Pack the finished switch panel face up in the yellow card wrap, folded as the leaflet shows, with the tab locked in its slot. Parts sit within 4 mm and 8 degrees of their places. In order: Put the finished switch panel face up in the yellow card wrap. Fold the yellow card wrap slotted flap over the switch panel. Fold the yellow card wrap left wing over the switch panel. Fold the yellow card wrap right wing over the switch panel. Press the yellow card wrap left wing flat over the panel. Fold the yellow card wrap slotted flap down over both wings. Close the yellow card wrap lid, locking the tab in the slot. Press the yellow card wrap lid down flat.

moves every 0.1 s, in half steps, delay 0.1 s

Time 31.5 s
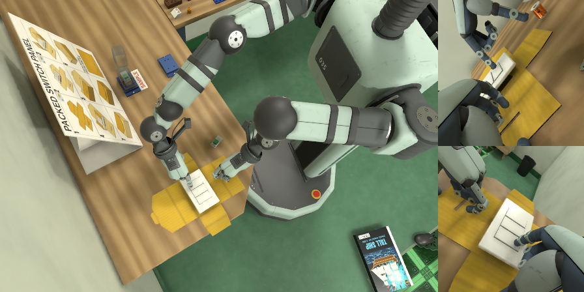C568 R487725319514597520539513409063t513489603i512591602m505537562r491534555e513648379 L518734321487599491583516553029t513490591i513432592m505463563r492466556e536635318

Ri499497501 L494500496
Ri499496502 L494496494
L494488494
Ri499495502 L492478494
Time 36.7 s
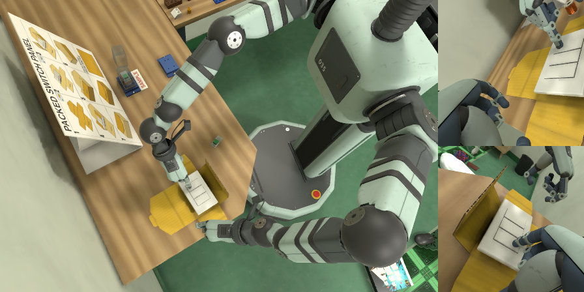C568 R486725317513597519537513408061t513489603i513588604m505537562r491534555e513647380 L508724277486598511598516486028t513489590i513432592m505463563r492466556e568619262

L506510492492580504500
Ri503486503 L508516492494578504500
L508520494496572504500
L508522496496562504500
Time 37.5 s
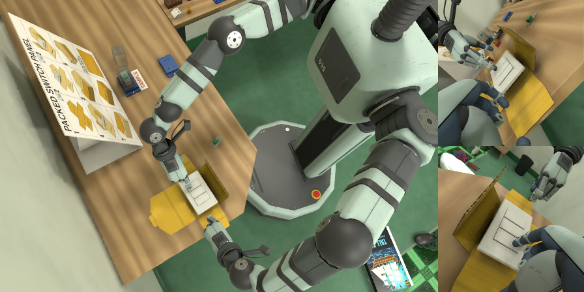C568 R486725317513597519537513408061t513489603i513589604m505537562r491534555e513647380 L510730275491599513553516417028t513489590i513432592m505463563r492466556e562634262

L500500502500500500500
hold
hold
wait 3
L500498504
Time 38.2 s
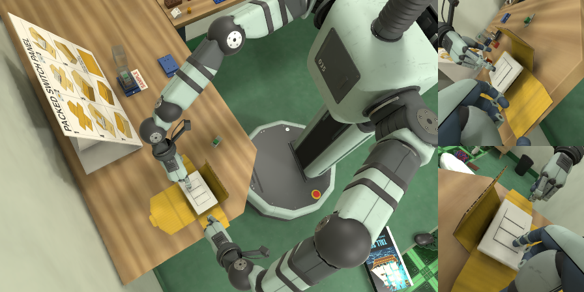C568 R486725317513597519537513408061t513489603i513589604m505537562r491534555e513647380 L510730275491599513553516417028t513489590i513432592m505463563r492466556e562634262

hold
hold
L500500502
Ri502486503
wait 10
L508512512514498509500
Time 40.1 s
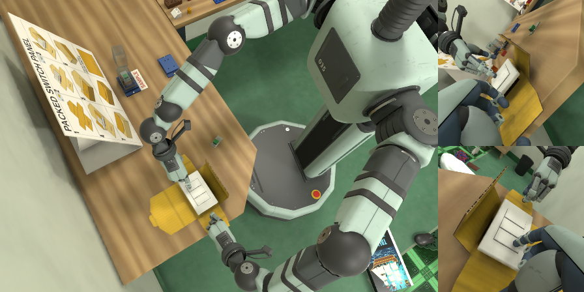C568 R486725317513597519537513408061t513489603i512589603m505537562r491534555e513647380 L511734278482594528551533421028t513489590i513432592m505463563r492466556e566645257

L491508516508500506500
L489500522
Ri503486503 L489496522
L491490516494500496500
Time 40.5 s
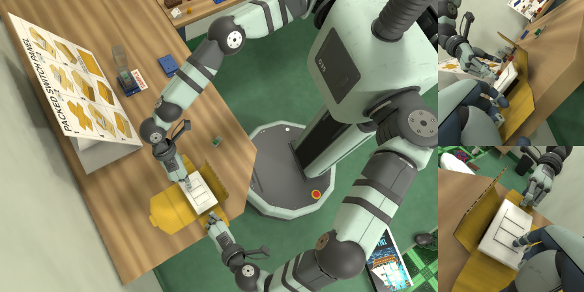C568 R486725317513597519537513408061t513489603i513589604m505537562r491534555e513647380 L509736282476590536549543424028t513489590i513432592m505463563r492466556e567653257

L494484512486500491500
L496480512482500487500
L499478514476500487500
L501480522468504495500e471418533
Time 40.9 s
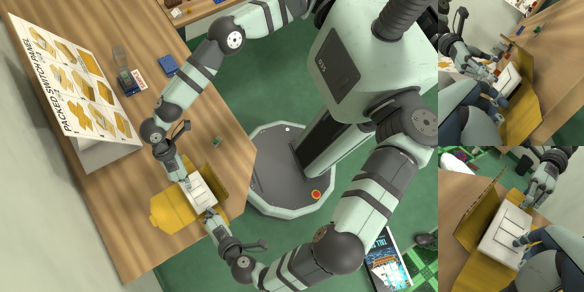C568 R486725317513597519537513408061t513489603i513588604m505537562r491534555e513647380 L508734283482594528552533421029t513489591i513432592m505463563r492466556e564644260

L503480530462510503500
L499474530472508503500t499499500
L491464534484504503500i499498500
L485466535490502502500
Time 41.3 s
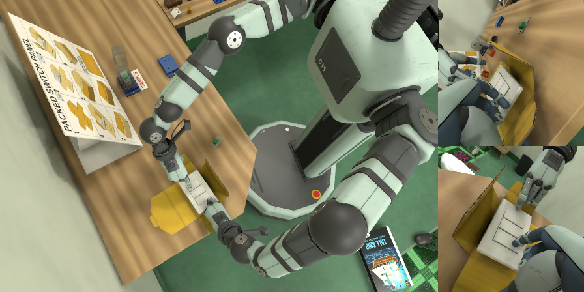C568 R486725317513597519537513408061t513489603i513588604m505537562r491534555e513647380 L508728288483598505548513413028t513489591i513433591m505463563r492466556e557624269

L482470539492502502500
L482478541494500502500
L480486539494500502500
L481496535492500500500
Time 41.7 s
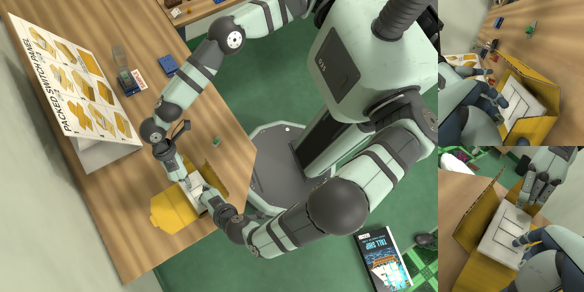C568 R486725317513597519537513408061t513489603i513588604m505537562r491534555e513647380 L505723295481598500548509413028t512489591i513432591m505463563r492466556e555619274

L481502531494500498500
L485508525496500498500t500500499
Ri501488503 L489514520496498498500
R510522512 L493518514494498498500
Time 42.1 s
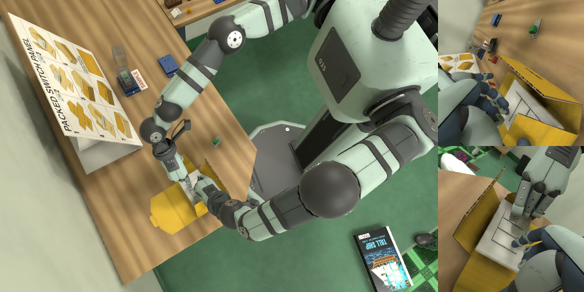C568 R486725317513597519538513408060t513489603i514586605m505537562r491534555e513647380 L502724301482598495548504412029t512489591i513432591m505463563r492466556e550618281

L496518508494500496500t501499499
L498512504
hold
Lt501501500
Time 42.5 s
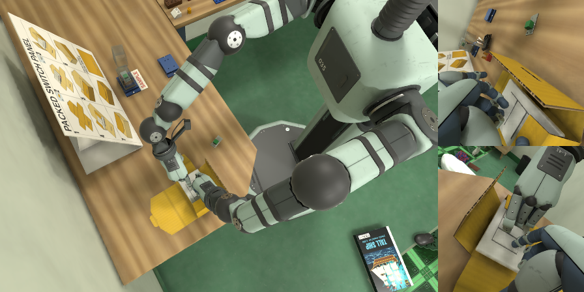C568 R486725317513597519538513408060t513489603i513587605m505537562r491534555e513647379 L501726303485598492548500413027t513488590i513432591m505463563r492466556e549619283

hold
R510520510t500502501i500488503 Lt501503500i500498500
R510514510t500505501i500490498 L502494496502498500500t502507504i500495504
R510504510t500508501i500488494 L504486490504498498500t502513508i500492508
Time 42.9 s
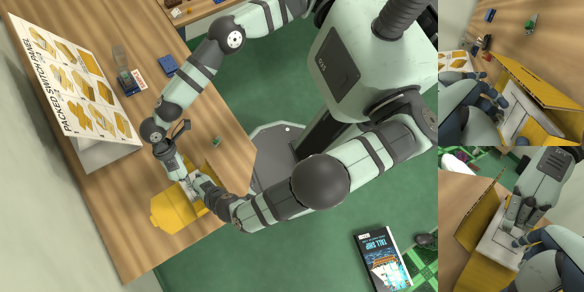C568 R486725317513597519538513408060t513490603i513586605m505537562r491534555e513647379 L501727303485598492548500413028t513488590i513432591m505463563r492466556e549619283

R506492512508498500500t500510497i500486490 L507476484506496494500t502518511i500490511
R500478512502498502500t500510493i500487488 L509470480508494492500t498517510i500491511
R496474512492496504500i500497494 L509468478508492488500t500512505i500490506
R493486516486492503500i500497496 L511472474505490484500t500506501i500492501
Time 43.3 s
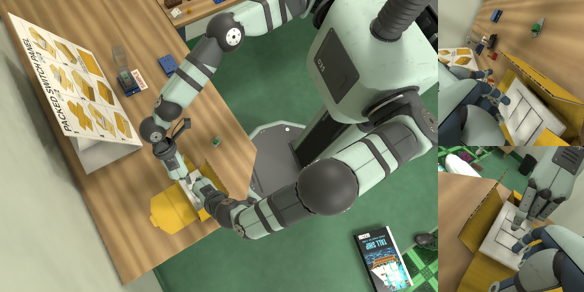C568 R487723319513597521539515409041t514501603i513571595m505537562r491534555e512643380 L502722299489599496551502414052t515506602i512419603m505463563r492466556e552616280

R489496520484490501500t502499491i500498499 L509476472503488482500t499502500
R487502520482490501500t499501489 L507482474503488482500t498500500i500497499
R487508518482490501500 L505486472501488482500
R489508516482492501500t500503495 L505490476501488480500
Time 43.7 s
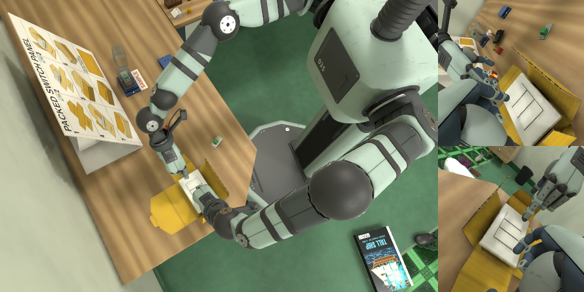C568 R483722322510599509545503411033t513507595i513568592m505537562r491534555e508643388 L504717292503600498559497420061t513511603i513411604m505463563r492466556e555612278

R489508516482492503500t500504497 L501496482501488480500
R489510518482490503500t500503499i500497499 L497502486501488480500
R489516518482490501500t500501499i500500499 L492510490501488480500
R489518516482492501500t500501500 L492518492501490482500
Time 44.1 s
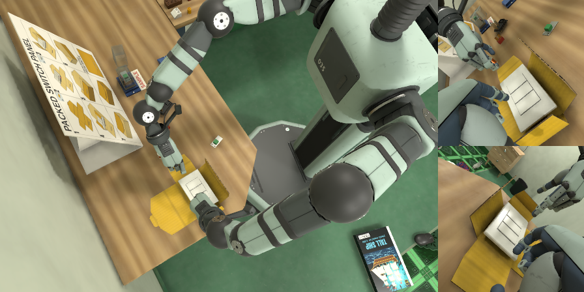C568 R481724324509600496552492415029t513510591i513566591m505537562r491534555e506647393 L504716288518598500565488425061t513511603i513411604m505463563r492466556e554615278

R493522514488494502500 L494524496502494488500
R498524508494498502500 L498526498500496494500
R502520504 L502522500
R504512502 L502516502500500500500
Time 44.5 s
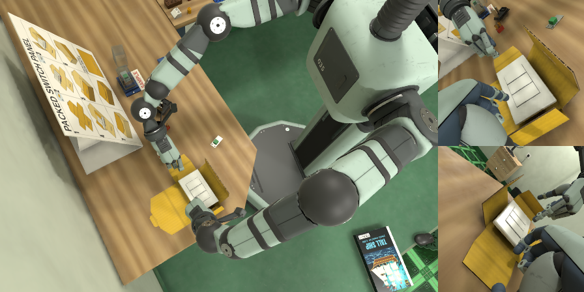C568 R478729326508599489554486417029t513511591i513568591m505537562r491534555e506652394 L503721287526597502567483428061t513511603i513411604m505463563r492466556e552620277

R504506502
hold
L502498502
hold
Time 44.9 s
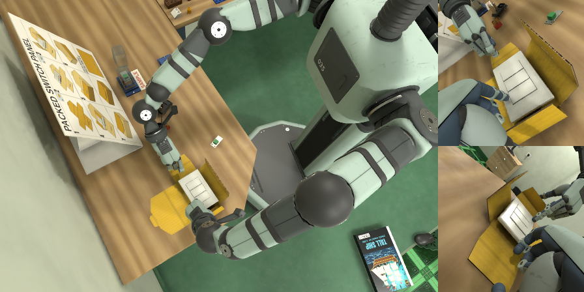C568 R479731325508599489554486417029t513511591i513568591m505537562r491534555e507655393 L503723287526596502567483428061t513511603i513411604m505463563r492466556e551622277

hold
hold
hold
L504498502
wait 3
L502502502
L502508500
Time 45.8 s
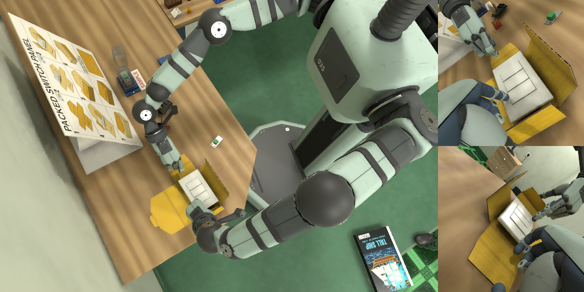C568 R479731325508599489554486417029t513511591i513568591m505537562r491534555e507654393 L503723287526596502567483428061t513511603i513411604m505463563r492466556e552622277

L502510500
L502510500
L504510500
L504512500
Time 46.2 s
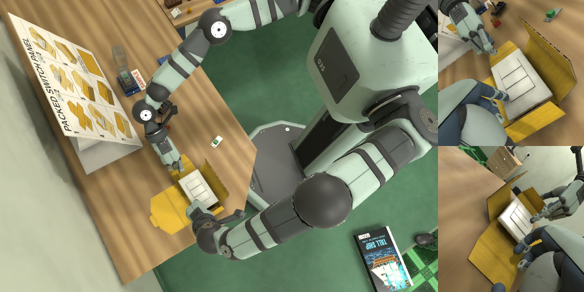C568 R479731325508599489554486417029t513511591i513568591m505537562r491534555e507654393 L503725287526597502567484428061t513511603i512410604m505463563r492466556e551623276

L504512502
hold
Li500502501
hold
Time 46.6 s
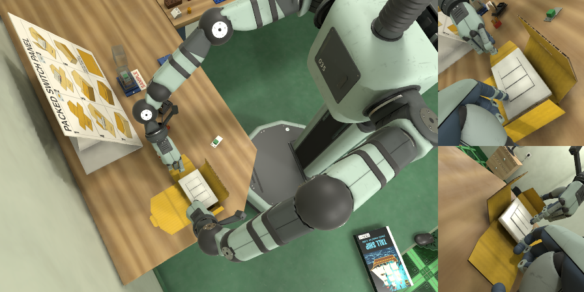C568 R479731325508599489554486417029t513511591i513568591m505537562r491534555e507655393 L503725287524597503568485428061t512511603i513410603m505463563r492466556e551624276

R502498502
L506514502
L506506502
L506490502i501502501
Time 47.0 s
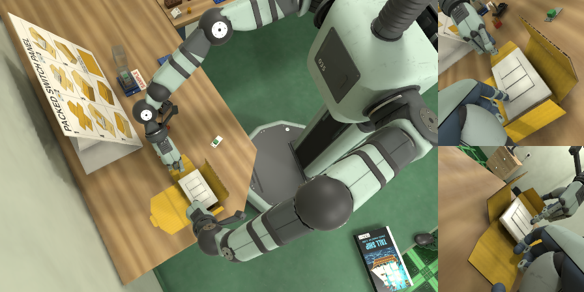C568 R479731325508599489554486417029t513511591i513568591m505537562r491534555e507655393 L503725287524597504568486428061t512511603i512410604m505463563r492466556e552624276

L506484508496500494500
L505488518494500494500
L505492520496500494500i500499500
hold
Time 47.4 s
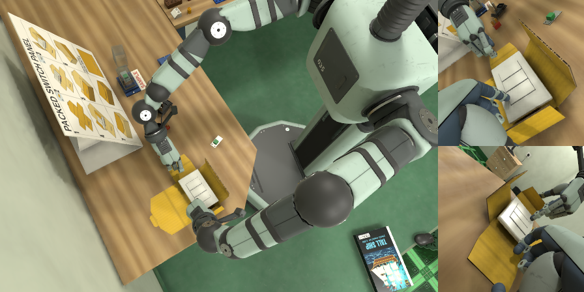C568 R479731325508599489554486417029t513511591i513568591m505537562r491534555e507654394 L504724289528596501567482428060t512511603i513412604m505463563r492466556e551621278

hold
L502500500
hold
hold
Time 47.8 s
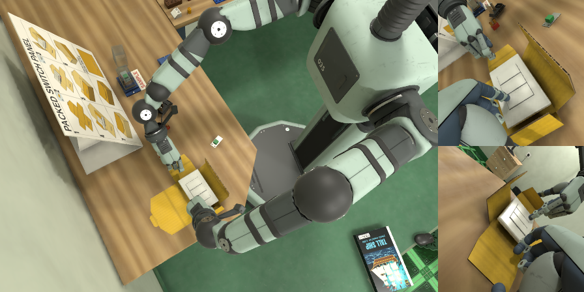C568 R479731325508599489554486417029t513511591i513568591m505537562r491534555e507654393 L504723289529596501567481428060t512511603i513412604m505463563r492466556e551621278

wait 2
L502500502
L502504502
L502510500
L504510500
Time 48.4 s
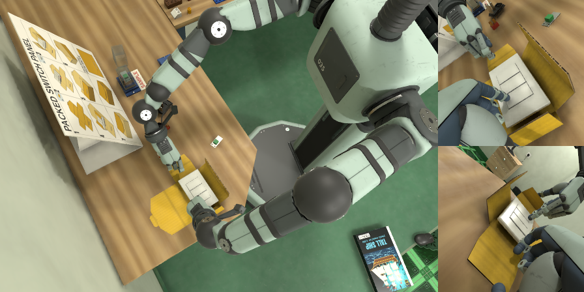C568 R479731325508599489554486417029t513511591i513568591m505537562r491534555e507654393 L504724289529596502567481428060t512511603i513412604m505463563r492466556e551622278

L504512500498500500500
L504514500i499499499
L504516500
Li498498499
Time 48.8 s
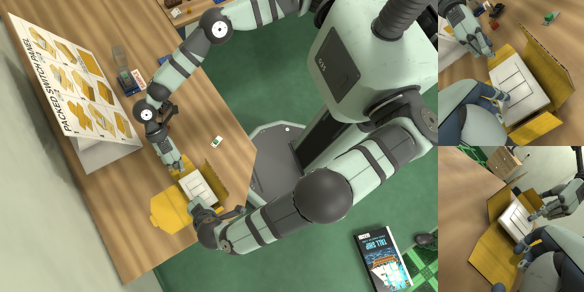C568 R479730325508599489554486417029t513511591i513568591m505537562r491534555e507655393 L504725289527596502567483428060t512511603i514412604m505463563r492466556e551623278

hold
hold
hold
L506516500i497497498
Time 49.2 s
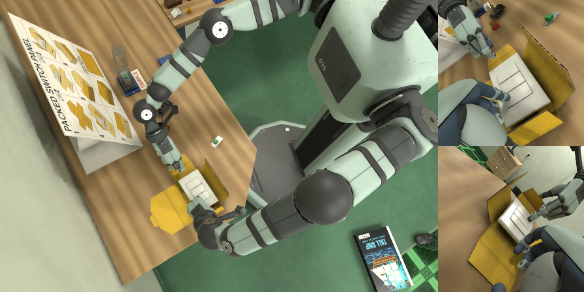C568 R479730325508599489554486417029t513511591i513568591m505537562r491534555e507655393 L504725289526597503567484428060t512511603i514412604m505463563r492466556e551623277

L504518500
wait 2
Li497496498
L506518500
hold
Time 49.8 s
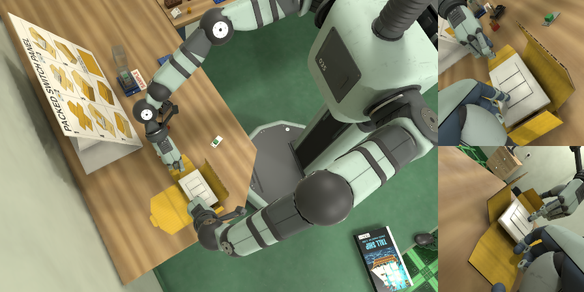C568 R479730326508599489554486417029t513511591i513568591m505537562r491534555e507655393 L504725289526597503567485427060t512511603i513412604m505463563r492466556e551623277

hold
L504518500i496496498
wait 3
R508510506496496498500
R518518511494492498500
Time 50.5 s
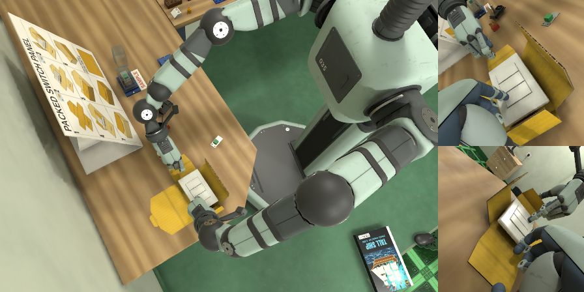C568 R479731325508599489555486417029t513511591i513568591m505537562r491534555e507655393 L504725289525597503567485427061t512511603i513410603m505463563r492466556e551623277

R514520509
R504516502
R504508494
R506502490 Li496499498
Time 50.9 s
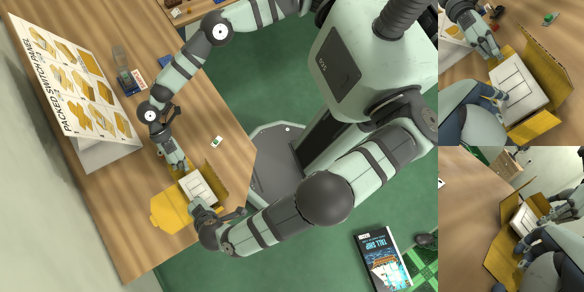C568 R482734326509599487557484419029t513511591i513568591m505537562r491534555e507657394 L504725289525597503567485427061t512511603i513410603m505463563r492466556e551623277

R508502488t499500500
R508502490
R506502492 Li497499499
Rt499501499 Li497498500
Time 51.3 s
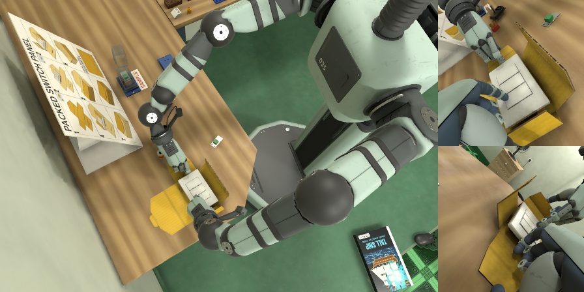C568 R483734325509599487557484419030t513510591i513568591m505537562r491534555e508657393 L504725289525597503567485427061t512511603i512411603m505463563r492466556e551623277

Rt499502499
hold
Li498498499
Rt499503499
R506498494
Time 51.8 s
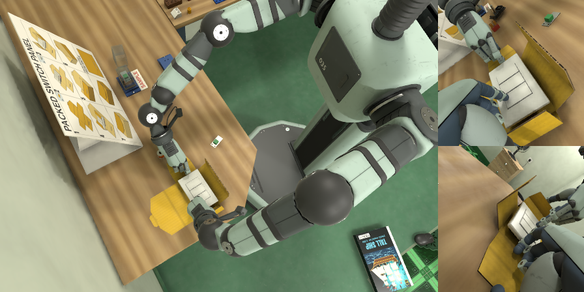C568 R483734325509599487557484419031t513509591i513568591m505537562r491534555e508657393 L504725289525597503567485427061t512511603i512410604m505463563r492466556e551623277

R506494494t499504499
R506488492
R508484490 Li498499499
R511482486t500505498
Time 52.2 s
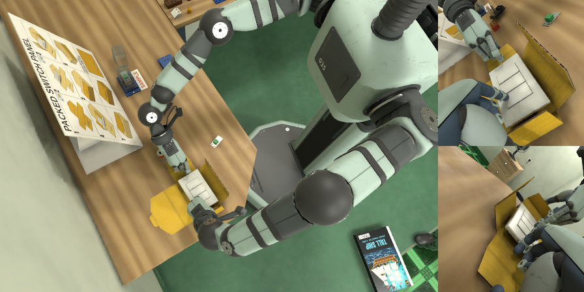C568 R483732325509599487557484419031t513509591i513568591m505537562r491534555e507656393 L504725289525597503567485427061t512511603i513411604m505463563r492466556e551623277

R513482484
R517484481t499506497
R519488477
R515494481
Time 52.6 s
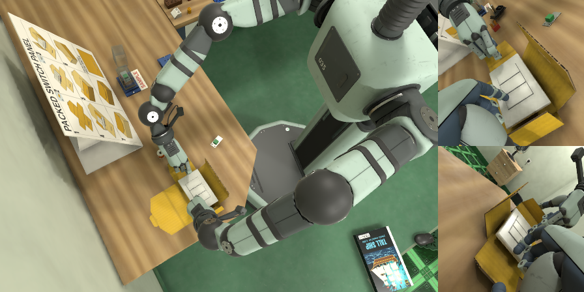C568 R485728322508599487557484419027t513513590i513568591m505537562r491534555e507651393 L504725289525597503567485428061t512511603i512410603m505463563r492466556e551623277

R513500484t499501499
R506502492t500499500 Li498501500
Rt500498500 Li498502500
Rt500497500 Li498503500
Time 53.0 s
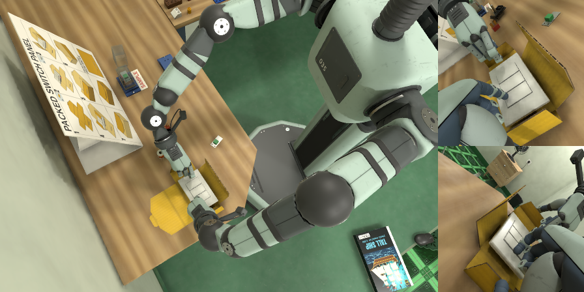C568 R487728320509599487557484419025t512515589i513568591m505537562r491534555e507651392 L504725289525597503567485427062t512511603i513409603m505463563r492466556e551623277

Rt500497500 Li498504501
Rt500497500 Li498506502
Rt501497500 Li498508502
R498500500 Li498509502
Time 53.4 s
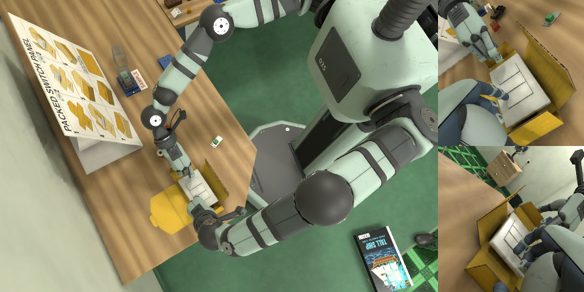C568 R487728320509599487557484419028t512512590i513568591m505537562r491534555e507651392 L503725289525597503567485427061t512511603i513411603m505463563r492466556e551623277

R496502500 Li498510502
Li498511503
Rt500499500 Li498513503
Li499513503
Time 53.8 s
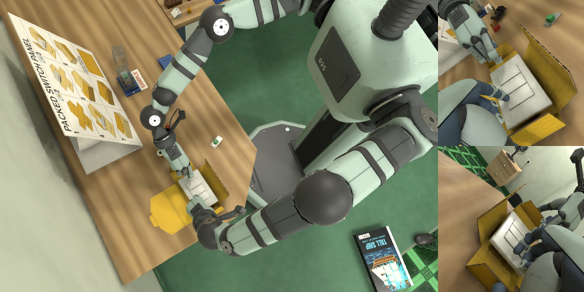C568 R486728320509599487557484419029t513511591i513568591m505537562r491534555e507651392 L503725290525597503567485427060t512511603i513413604m505463563r492466556e551623277

hold
hold
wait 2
Rt500501499
hold
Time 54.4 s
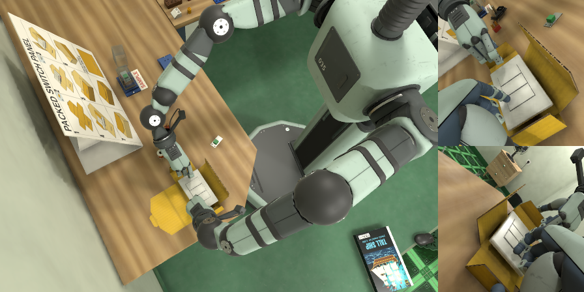C568 R486728320509599487557484419030t513510591i513568591m505537562r491534555e507651392 L503724290525597503567485427059t512511603i513414604m505463563r492466556e551623277

hold
Rt499500500
hold
hold
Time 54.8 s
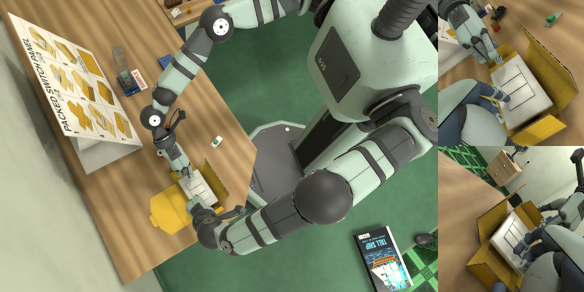C568 R486728320509599487557484419029t513511590i513568591m505537562r491534555e507651392 L503724290525597503567485427059t512511603i513414604m505463563r492466556e551623277

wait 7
Rt501501500
hold
hold
hold
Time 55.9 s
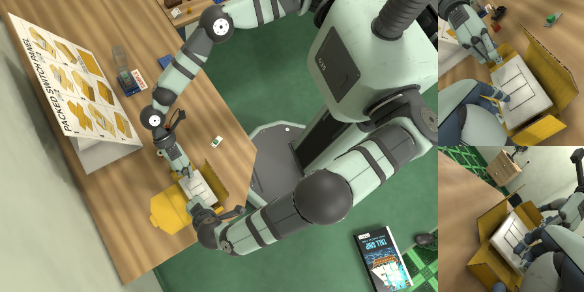C568 R486728320509599487557484419029t513511591i513568591m505537562r491534555e507651392 L503724290525597503567485427059t512511603i513414604m505463563r492466556e551623277

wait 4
Rt500499500
Rt499499500
hold
hold
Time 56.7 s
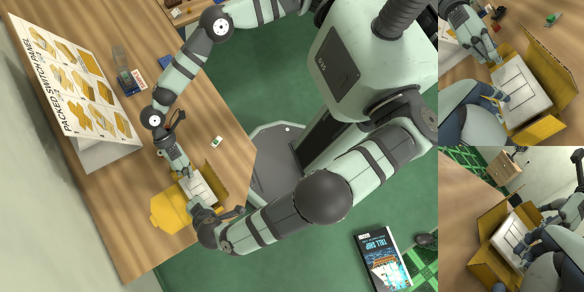C568 R486728320509599487557484419029t513511591i513568591m505537562r491534555e507651392 L503724290525597503567485427059t512511603i513414604m505463563r492466556e551623277

R494492510500502500500t500498500i500503501
R485484519500508500500t502494504i500506505
R477482521500520496500t500490509i500509509
R475482521498530492500t500489512i500510512
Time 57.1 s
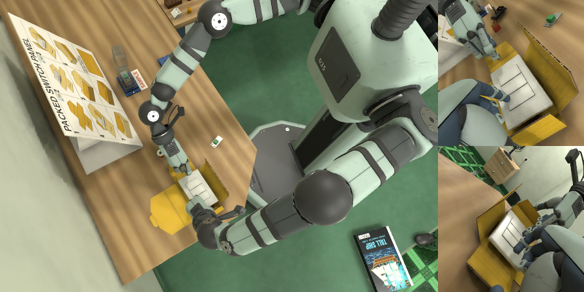C568 R483725323509599486551483416038t514505595i513574596m505537562r491534555e505648396 L503724290525597503567485427059t512511603i513414604m505463563r492466556e551623277

R479486515496536490500t499489510i500511509
R484490509496538490500t500492505i500510504
R486492505498536490500t500492501i500507500
R486494503496536488500
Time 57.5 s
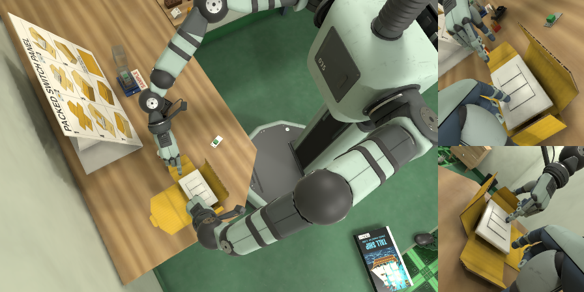C568 R479723325512597481525479405057t513493604i513587604m505537562r491534555e503645404 L503724290525597503567485427059t512511603i513414605m505463563r492466556e551623277

R488496502494536488500e495506536
R488500504494536490500e497508538
R488502502494536490500e497514530
R490504500494536490500e499516530
